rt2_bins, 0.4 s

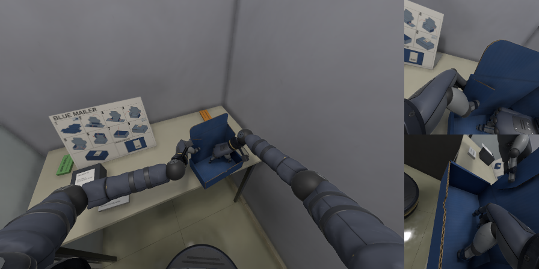R 575 -66 15, 4 2 -100, -10 99 1, 65, tips 17 -9 122, 15 99 125, 6 44 74, -10 40 66, -21 39 60. L 578 61 142, 56 -60 -57, -74 -68 -1, 4, tips 15 -25 123, 21 -42 123, 5 -44 124, -12 -46 120, -28 -88 110. Base. Camera 128 4 704, 69 4 -73, 5 -100 0

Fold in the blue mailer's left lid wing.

0 128 128 128 128 128 128 91 128 128 128 129 128 128 128 128 128 128 128 128 128 128 128 123 127 128 128 128 128 242 127 148 134 130 119 132 128 121 131 127 125 129 128 128 128 128 128 128
